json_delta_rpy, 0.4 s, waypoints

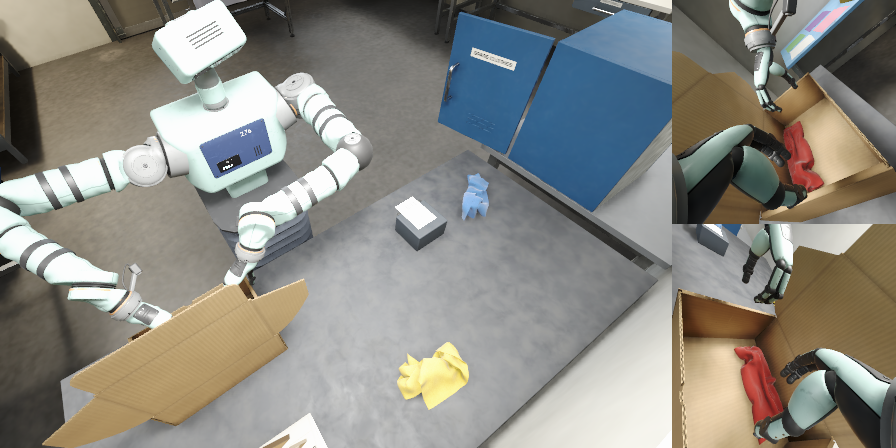R 407 -353 172, 0 0 -100, 84 55 0, 59, tips 13 3 105, 18 75 105, 3 75 105. L 416 -171 188, 0 0 -100, -33 94 0, 35, tips 12 -16 104, 18 -63 105, 3 -63 105. Base. Camera 884 -138 925, -54 28 -79, 54 84 -7

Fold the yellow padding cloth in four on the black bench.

{"right": {"position": {"x": 0.6, "y": 0.7, "z": 0.2}, "thumb": {"thumb_x": 0.0, "thumb_y": -0.3, "thumb_z": 0.0}, "index": {"index_x": 0.0, "index_y": -0.1, "index_z": 0.4}, "middle": {"middle_x": 0.0, "middle_y": 0.2, "middle_z": 0.0}}, "left": {"position": {"x": 14.2, "y": 143.0, "z": 13.7}, "rotation": {"roll": -0.6, "pitch": -0.3, "yaw": 17.0}, "thumb": {"thumb_x": 0.1, "thumb_y": 0.2, "thumb_z": 0.0}, "index": {"index_x": 0.0, "index_y": -1.0, "index_z": 0.0}, "middle": {"middle_x": 0.0, "middle_y": -1.0, "middle_z": 0.0}}, "base": {"forward": 0.0, "left": -0.2, "turn_left": 0.0}}
